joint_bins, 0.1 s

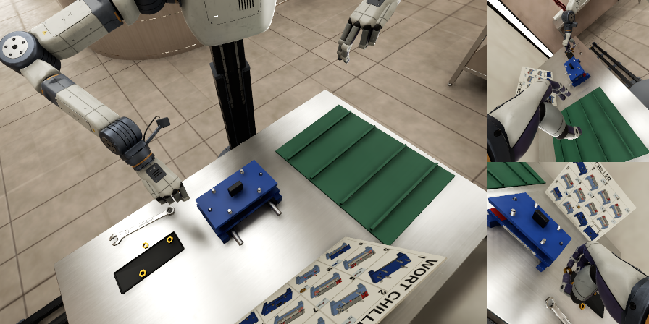R joints 59 74 -83 110 64 -35 14, 502 -309 120, 0 0 -100, 87 50 0, 5, tips 17 32 107, 18 60 108, 6 44 65, -10 42 58, -22 41 52. L joints 107 83 -95 129 114 -64 -25, 388 243 347, 0 0 -100, -37 93 0, 70, tips 15 -5 125, 24 -89 125, 6 -89 125, -10 -40 66, -22 -40 59. Torso joints 839. Base. Camera 898 -171 745, -57 9 -82, 29 95 -10

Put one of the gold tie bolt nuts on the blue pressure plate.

134 121 123 128 127 126 128 0 128 128 128 128 128 128 128 128 128 128 128 128 128 128 128 128 128 128 128 128 128 128 187 128 128 128 128 128 128 128 128 128 128 128 128 128 128 128 128 128 128 128
